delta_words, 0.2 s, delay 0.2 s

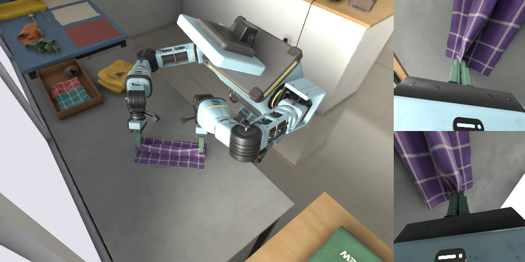R -254 907 699, -4 89 -45, -7 -45 -89, 2. L 19 905 671, -4 89 -46, 8 46 89, 2. Base. Camera 954, 0 76 65, 100 0 0

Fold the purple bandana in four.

R right 1 up 36 away 13 tipaway 6 open 1 L right 2 up 36 away 13 tipaway 6 tipright 1 open 1
